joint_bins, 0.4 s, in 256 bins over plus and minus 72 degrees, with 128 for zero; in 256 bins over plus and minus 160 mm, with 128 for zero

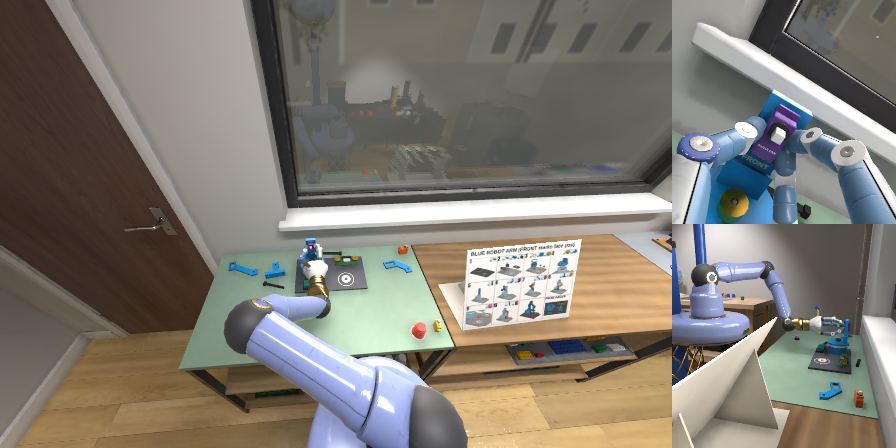R joints -64 78 -40 112 -138 67 -59, 644 187 945, 100 7 2, 7 -100 2, 12, tips 0 -25 150, 6 6 146, -7 5 146. Torso joints 591. Base. Camera 24 145 1623, 75 -6 -66, -8 -100 0

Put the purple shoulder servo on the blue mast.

128 128 128 128 128 128 128 45 128 113 129 136 135 131 119 136 131 128 128 128 128
